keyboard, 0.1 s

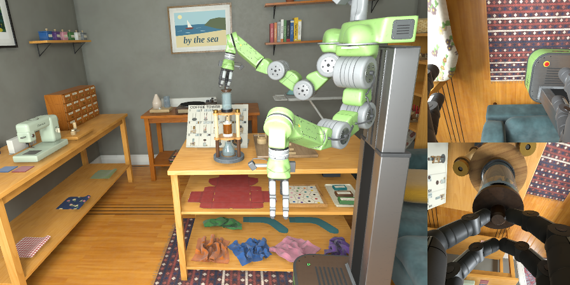R 42 244 1797, -25 97 -4, 16 0 -99, 13, tips 19 -15 146, 18 14 146, -18 6 143, -18 -6 143. L 174 485 874, -1 100 0, 14 0 99, 126, tips 18 74 147, 18 -74 147, -18 -74 147, -18 74 147. Base. Camera 685, -2 31 95, 100 5 0

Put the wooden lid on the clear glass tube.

R> x13
